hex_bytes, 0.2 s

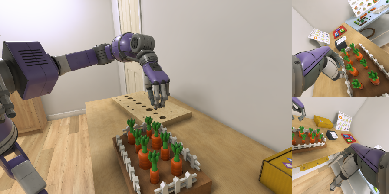R -315 109 296, 0 100 0, 84 0 -55, 96, tips 15 -12 123, 21 106 124, 4 106 125, -13 107 122. L 22 193 494, 0 100 -1, -46 1 89, 19, tips 15 -30 124, 24 -64 125, 7 -64 125, -10 -40 66. Base. Camera 391, -2 32 95, 100 5 0

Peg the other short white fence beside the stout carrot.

80080080080080080000080080080080080080080080080080080080074D62870E7D880F803CF1800800800800800800800800800800800800800800800
